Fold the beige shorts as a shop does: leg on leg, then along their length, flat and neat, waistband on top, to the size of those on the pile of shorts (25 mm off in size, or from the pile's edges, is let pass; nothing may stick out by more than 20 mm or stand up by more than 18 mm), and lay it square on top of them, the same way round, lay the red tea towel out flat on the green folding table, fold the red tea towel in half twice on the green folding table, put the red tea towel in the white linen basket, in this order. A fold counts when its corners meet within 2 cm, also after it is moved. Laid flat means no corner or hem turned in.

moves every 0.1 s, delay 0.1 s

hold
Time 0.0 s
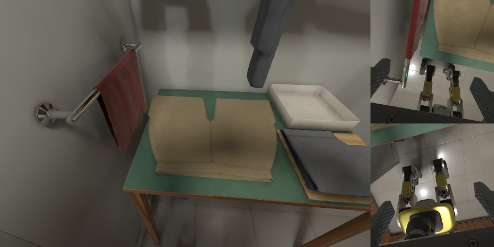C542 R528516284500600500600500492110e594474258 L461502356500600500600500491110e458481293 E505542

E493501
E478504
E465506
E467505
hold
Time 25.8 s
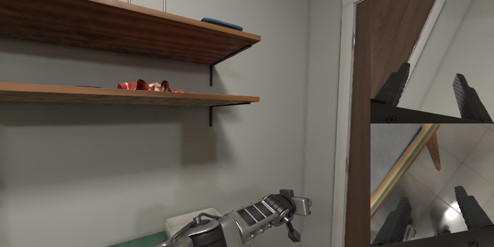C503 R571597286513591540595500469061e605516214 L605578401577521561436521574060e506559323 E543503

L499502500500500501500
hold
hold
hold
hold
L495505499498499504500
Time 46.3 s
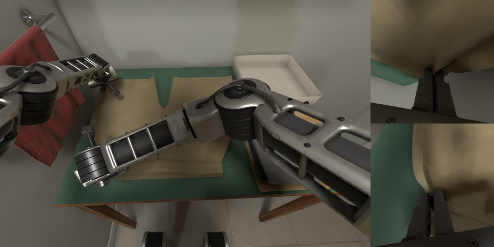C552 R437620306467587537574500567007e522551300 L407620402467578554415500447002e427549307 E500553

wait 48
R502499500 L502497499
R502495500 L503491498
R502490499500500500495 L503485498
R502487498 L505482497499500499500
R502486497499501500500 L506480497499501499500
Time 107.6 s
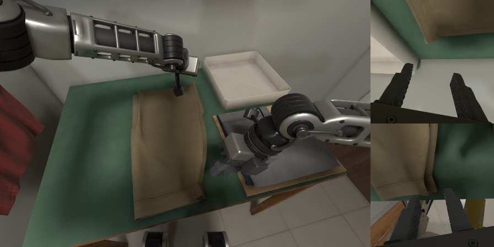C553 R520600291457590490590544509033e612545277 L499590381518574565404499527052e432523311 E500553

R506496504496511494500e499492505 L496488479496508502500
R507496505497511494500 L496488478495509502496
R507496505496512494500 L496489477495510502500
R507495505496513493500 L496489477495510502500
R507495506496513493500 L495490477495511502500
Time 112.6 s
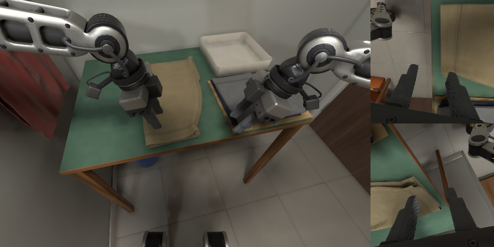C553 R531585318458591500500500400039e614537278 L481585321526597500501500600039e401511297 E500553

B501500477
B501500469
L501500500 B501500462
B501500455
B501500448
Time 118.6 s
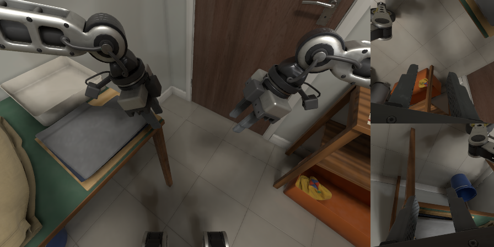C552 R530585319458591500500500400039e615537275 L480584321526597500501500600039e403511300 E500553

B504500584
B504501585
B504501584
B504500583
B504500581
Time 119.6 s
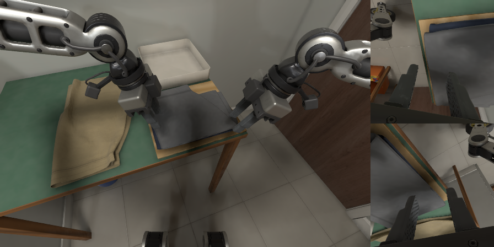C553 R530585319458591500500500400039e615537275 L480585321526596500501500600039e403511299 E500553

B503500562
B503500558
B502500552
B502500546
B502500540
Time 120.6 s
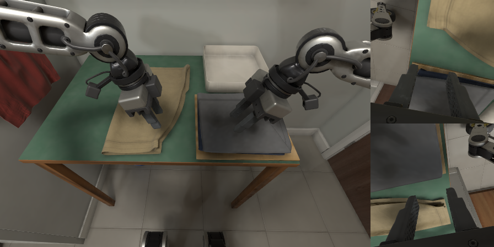C552 R530585319458591500500500400039e614537278 L480584322526596500501500600039e402511298 E500553

hold
hold
hold
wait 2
R500504500e500504500 L500504500e500504500
R500512500e500512500 L500512500e500512500
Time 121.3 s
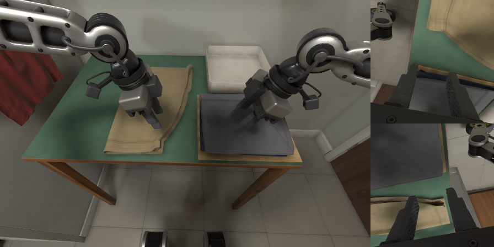C553 R530585318458591500500500400039e614537278 L481585321526597500501500600039e401511297 E500553

R500520500e500519500 L500521500e500520500
R500524500e500523500 L500524500e500523500
R500524500e500523500 L500524500e500523500
R500520500e500522500 L500520500e500521500
R500513500e500515500 L500512500e499515499
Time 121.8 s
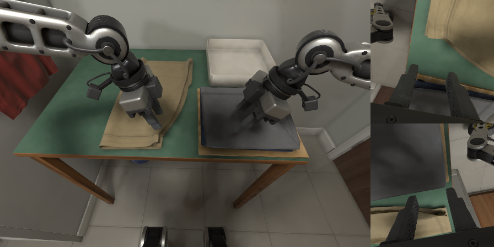C553 R530586318458591500500500400039e614537278 L481585321526597500501500600039e401511297 E500553

L500504500
R500500500
hold
hold
hold
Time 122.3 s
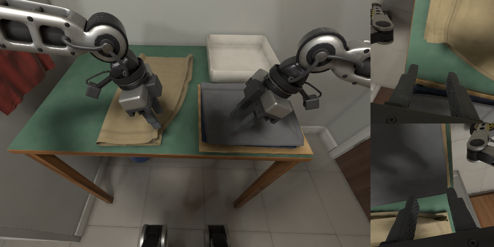C552 R530585318458591500500500400039e614537278 L481584321526597500501500600039e401511297 E500553

R493500500 L494500500
R485500500500500500503 L488500499
R480500500501500500500 L484501499
R479500500 L482501499501500500503
R476500500501500500500 L481501499
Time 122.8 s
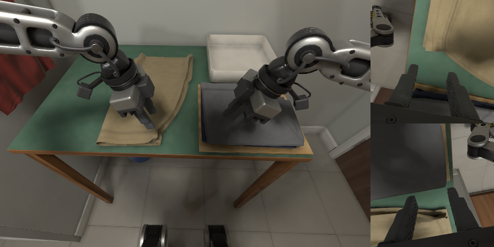C553 R524585318458591501500501400042e611538282 L475585321526596500501500600041e398511295 E500553

R474500500 L479502499
R472500500501501500500 L478503499501500500500
R470501500501501500503 L478503499
R469501501501500500500 L479503499
R468500501501500500500 L478504499501501501503
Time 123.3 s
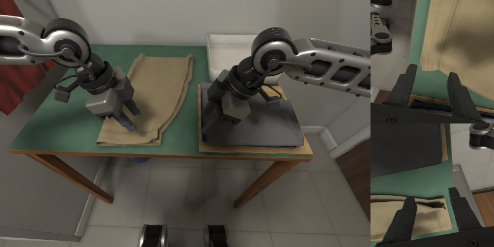C552 R509585319458591502499502400045e601540292 L464586321526596502501498600042e389514287 E500553

R467500500502500500500 L478506499e488502486
R467501500 L479506499501500500500e489503486
R466502500 L481506499e489504486
R465503500 L482507499501500500500
R465507500 L483507499
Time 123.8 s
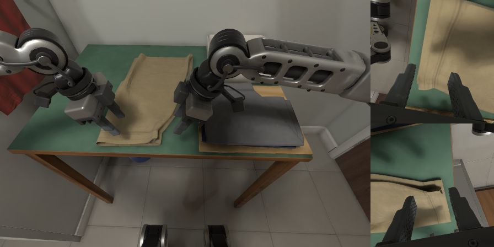C552 R490586319458591504499504400045e586541301 L452589320526596503501497600045e382516279 E500553

R466511500 L484508499
R469513500 L486510499
R473514500 L488513499
R479515500 L489515499
R484516500 L490516500
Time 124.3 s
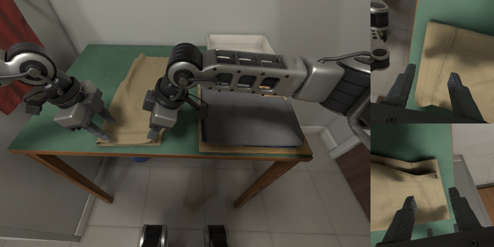C552 R474592319458591504499504400045e569545307 L445595320526596503501496600045e378519274 E500553

R488517500 L492516500
R491519499 L493516500
R493519499 L494514499
R496517500 L496511499
R498510500 L498507500
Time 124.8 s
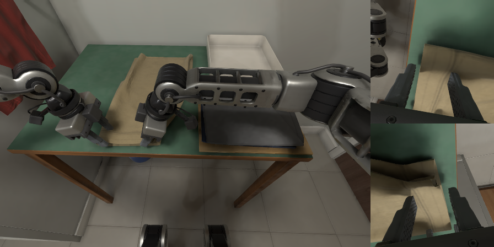C553 R468602319458591504499504400045e563550306 L441603319526596503501496600045e377522273 E500553

hold
R500500500
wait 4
R501500501
hold
hold
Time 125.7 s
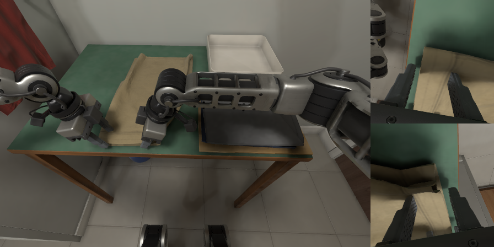C552 R468603319458591504499504400045e562551306 L440604319526597503501496600045e377523273 E500553

hold
R500502500 L499503500
R500505501 L499505500
R500507502 L500506500
R500506501 L500506500
hold
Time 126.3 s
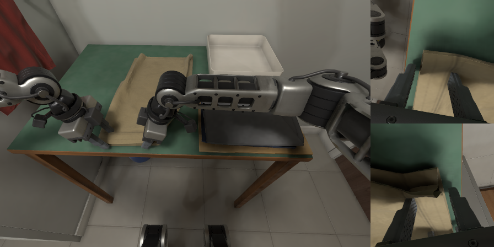C552 R468605320458591504499504400045e562552306 L440606320526596504501496600045e377524273 E500553

hold
hold
R501502501 L500501500
L500502500
R500502500
hold
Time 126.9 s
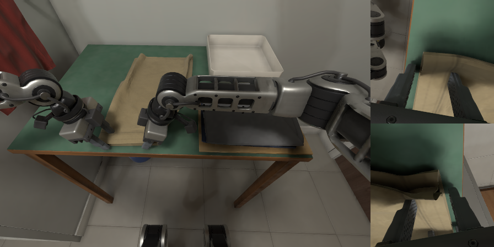C552 R468606320458591504499504400045e563552306 L440607320526596504501496600045e377524273 E500553

hold
R500502500503500500500 L499502500503500500500
R500503500505500500496 L500502500506500500496
R501502501504500500500 L500502501
R501502503502501500493 L500501502502500500494
R500502503 L500501503e501496502
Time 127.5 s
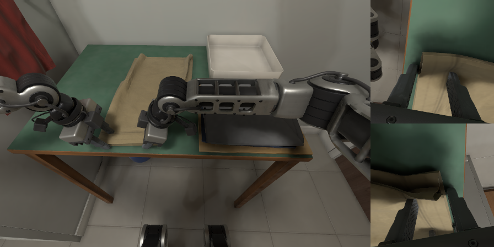C552 R468606320457590510499510401037e563552305 L440607320526596510501490599036e376524272 E500553

R500502503501500499494 L500501503501500500494
R500502504 L500501503
R500502503501500500495 L500501503501500500495
R501502504501500500500 L500501504
R501502504501500500500 L500501503501500500500
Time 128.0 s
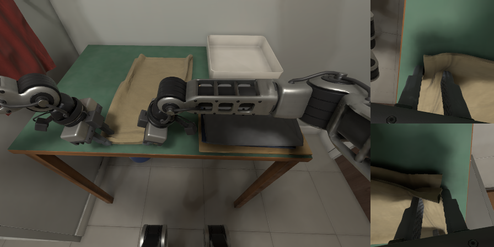C552 R468607321457590511499512401026e563552306 L440607321526596512501488599026e376524272 E500553

L500501503
hold
hold
hold
R501502504501500499494 L499501503501500500495
R501502505501500499490 L500501504501500500490
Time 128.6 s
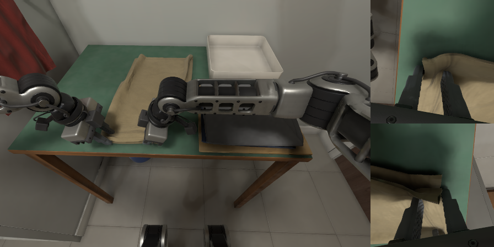C552 R468607322457590512499513401025e563552306 L440607322526596512501487599025e376524273 E500553

R501502505501500499500 L500501503
R501502505502501500492 L500501503501500500492
R501502506501501500492 L500501505501500500492
R501502505500500499495 L499501505500500500494
R501502505500500499495 L499501504500500500494
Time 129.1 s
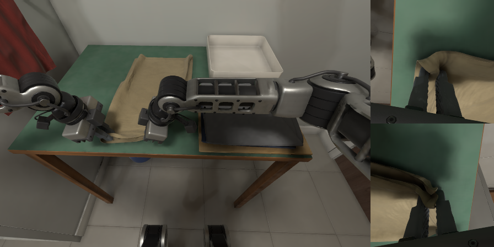C552 R468606324457589513499514401009e563552306 L440607324526595514501485599010e377524273 E500553

R501502503500501500495 L499501502500500501495
R501502502500501500495
R501503502
L499501501500500500500
hold
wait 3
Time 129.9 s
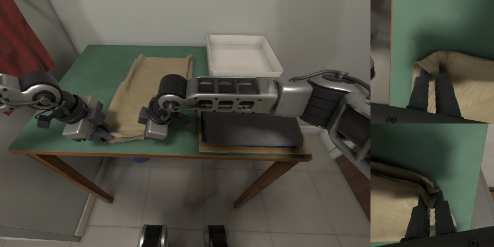C552 R468606324457589513499514401008e563552306 L440607324526596514501485599010e377524273 E500553

R501497500501500499500 L500496500501500500500
R501492498502500499500 L500490498502500500500
R500486496503501499500 L500485495502500500500
R500482493503500500500 L500483492502500500500
R500481491503500500500 L500482491503500500500
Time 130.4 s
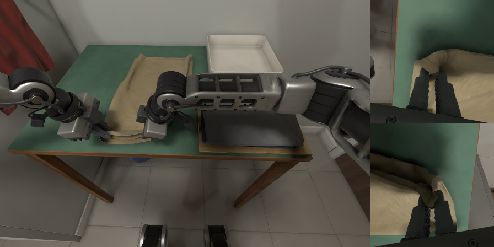C553 R468602323458589516498517401008e563550306 L440602322526595516501483598010e375523270 E500553

R500481489503500500500e501488504 L500482490503500500500
R499481488503500500500 L500482489503500500500
R499483488503500500500 L500483489503500500500
R499486489 L500486490502500500500
R500490490502500500500 L499490492501500500500
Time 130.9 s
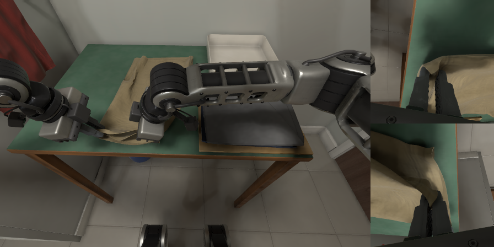C553 R468591317458588521499523403004e563544308 L440592317526594522501477597010e372522261 E500553

R500494494 L500495495
hold
R500500500500500500490
hold
hold
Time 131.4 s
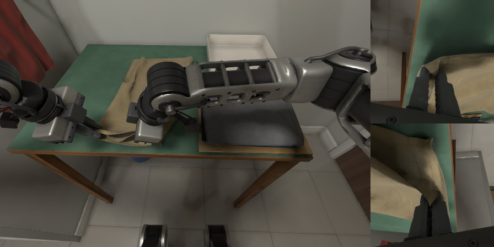C553 R468589315458588523499524403003e563543308 L440590315526594523501476597010e371523259 E500553

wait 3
R500503505499500500500 L500503503499500500500
R500507510498500500500 L500508507498500500500
R500511513497500500500 L500512511497500500500e506495516
R501514514496500500500 L500513511496500500500
R501516514496500500500 L500515510496500500500
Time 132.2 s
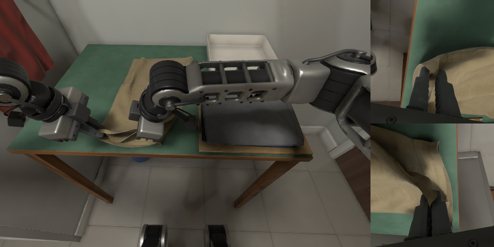C553 R468592318458588520499521402003e563544308 L440593318526594520501479598010e372522263 E500553

R501518512496500500500 L500518509496500500500
R500518508497500500500 L500518507497500500500
R501518506498501500500 L500516505498500500500
R500516504 L500514503
R500513502500500500500 L500512502
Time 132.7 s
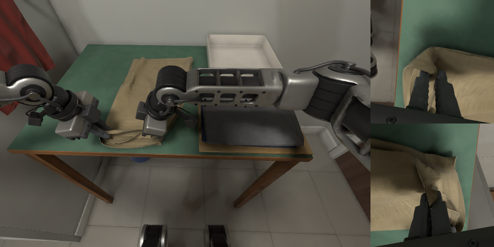C552 R468602324458590514498515401003e563549307 L440602322526595514501485599010e376523271 E500553

R500508501 L499508501
hold
R502504500
hold
hold
R502504500
R502505500
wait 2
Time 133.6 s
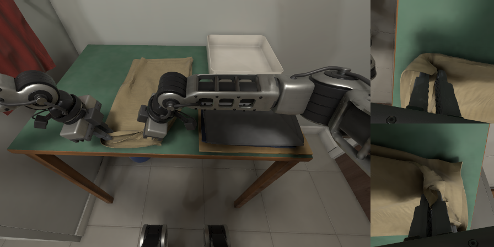C552 R468605325457589515499515401003e563551306 L440606323526595514501485599010e376524272 E500553

hold
R502504498 L500501498
R502503495 L500501496
R502503492 L500501494
R502503491 L500500492
R501503489 L499500491
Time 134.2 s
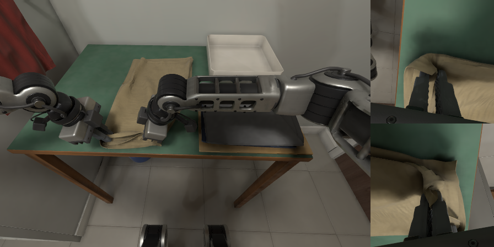C552 R468604323457589515498516401003e563551306 L440606321526595514501485599010e376524271 E500553

R501503488 L499501491
R500503488 L499501491
R501503489 L499501491e496506493
R501503490 L500501493
R501503491 L500501494
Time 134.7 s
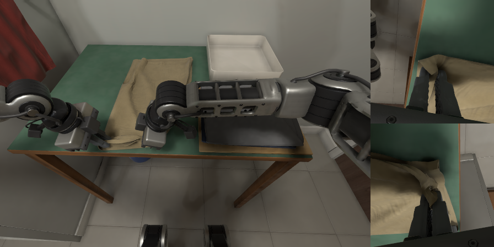C553 R468605318457589515498516401003e563551306 L440606316526595514501485599010e374526267 E500553

hold
L500500498
hold
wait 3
R501499497 L500497499
R501495497 L499494498
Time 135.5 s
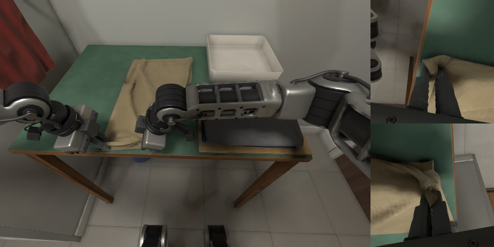C553 R468605317457589515498516401003e563552306 L440606315526595514501485599010e373526266 E500553

R500493498 L499492497
R500493499 L500493496
R500494497 L500495494
R500495494 L499496492
R500497491 L498497490
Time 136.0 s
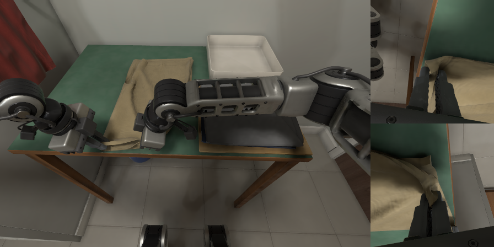C553 R468602316458590514499515401003e563550306 L440603313526595514501485599010e372526263 E500553

R500498489 L498499488
R500499488 L499500488
R500499490 L499500490
R500500494 L499500494
L499500497
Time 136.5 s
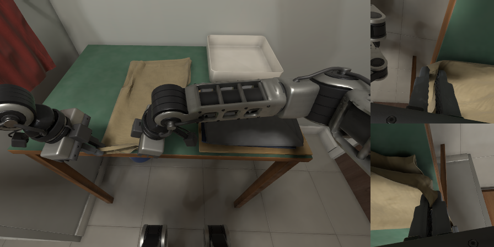C553 R468601310458589514498515401003e563550306 L439602308526595514501485599010e370526258 E500553

hold
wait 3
B499500500
B491500500
B478500500
B470500500
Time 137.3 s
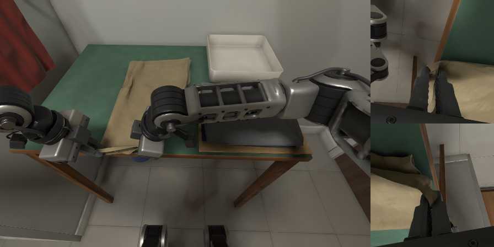C553 R468601309458590514499515401003e563550305 L439602307526595514501485599010e370526257 E500553

B474500500
B487500500
hold
hold
hold
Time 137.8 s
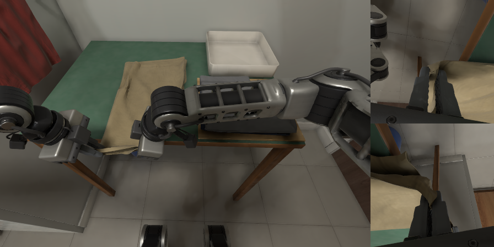C552 R468601310458590514498515401003e563551306 L439602307526595514501485599010e370526257 E500553

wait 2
R500500500 L500500500
hold
R501501502502500500500 L500500501
R501503505505500499500 L500501503
R502505508507501498500 L499502504
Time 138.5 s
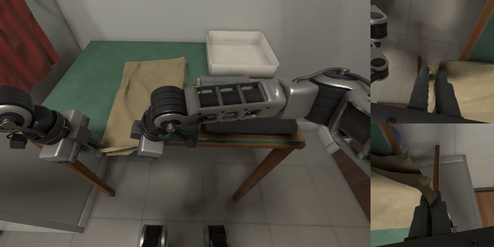C553 R468601310458589515499516401003e563551306 L439602307526595514501485599010e370526258 E500553

R502505510508501498500 L499503505
R502506511509501498500 L499503506
R503506512510501497500 L499503506
R503505510509501497500 L498502505
R503504509507500498500 L498502504
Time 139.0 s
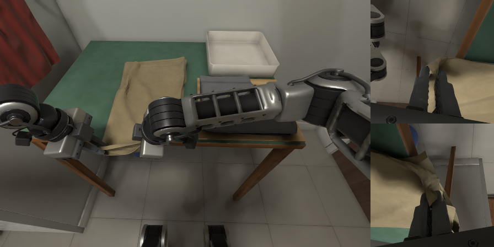C553 R468604315461587529498531405003e561551306 L439603310527595514501485599010e371526260 E500553

R503503506504500499500
R503502504502501499500
hold
R503501502
R503501502500501499513
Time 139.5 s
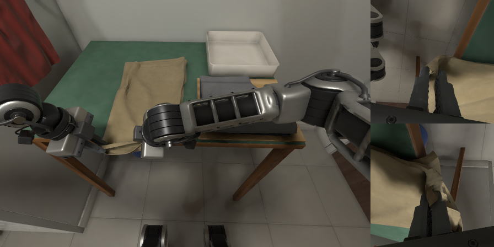C552 R468605317462586535499537407003e561551306 L439604311527595514501485599010e372527261 E500553

hold
hold
hold
hold
hold
R500501499502500500505
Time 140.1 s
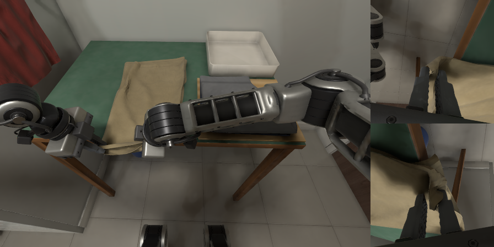C552 R469605317463586535499537407016e561551306 L439604311526595514501485599010e371527261 E500553

R500502497504500499513
R501503495506500499500
R501503496506500499516
R501505496507501499500
R501505496508501499514
